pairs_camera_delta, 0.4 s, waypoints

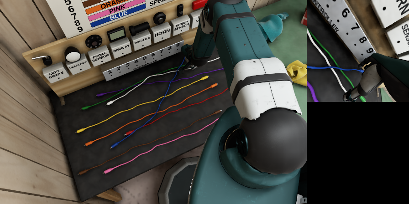R 177 -212 1159, 24 28 93, -36 -86 35, 60, tips 16 -4 124, 15 99 125, 6 44 75. Base. Camera 990, -4 -44 -90

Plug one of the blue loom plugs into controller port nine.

position x=-8 y=-4 z=+1 rotation rx=-1.7 ry=-4.4 rz=+16.6 grip=+1 thumb thumb_x=+0 thumb_y=+0 thumb_z=+0 index index_x=+0 index_y=+0 index_z=+0 | base forward=+0 left=+0 turn_left=+0.0
